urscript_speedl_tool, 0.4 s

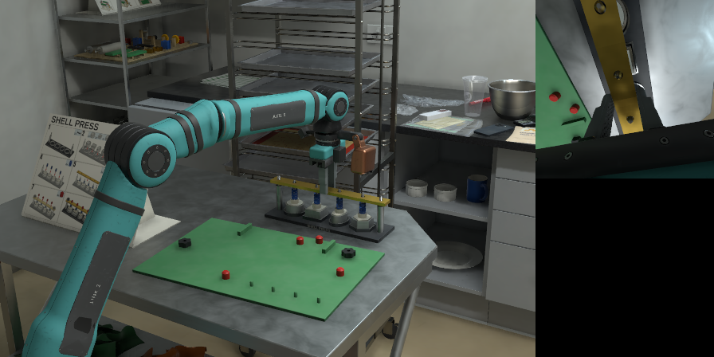R 135 693 1802, 0 100 1, 55 0 84, 32. Camera 799, -1 35 94, 100 3 0

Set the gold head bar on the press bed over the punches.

speedl(in_tool([0.000, -0.001, 0.011, 0.00, 0.00, 0.00]), a=5)
rq_move(255)
